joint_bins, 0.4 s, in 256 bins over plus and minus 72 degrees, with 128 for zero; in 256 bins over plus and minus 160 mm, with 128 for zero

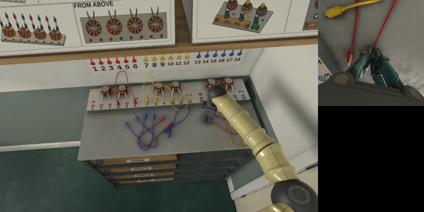R joints 102 47 66 81 101 77 138, 863 -372 20, -1 0 -100, -95 30 1, 10. Torso joints 591. Base. Camera 302 -233 965, 53 13 -84, 20 -98 -3

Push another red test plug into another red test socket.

136 132 129 133 128 131 123 15 128 128 128 128
